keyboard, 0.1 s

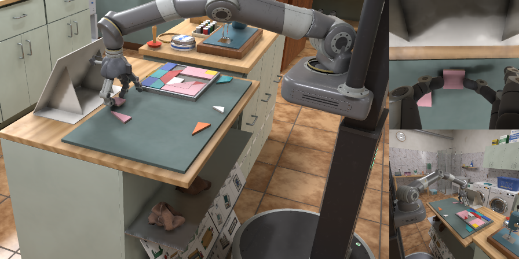R -249 717 1522, 2 100 4, 42 -4 91, 38, tips 0 -33 158, 30 114 166, 0 29 160, -30 113 165. Base. Camera 756, 2 48 88, 100 -5 0

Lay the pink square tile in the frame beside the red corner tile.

> d13 r8 w10 e3 x4
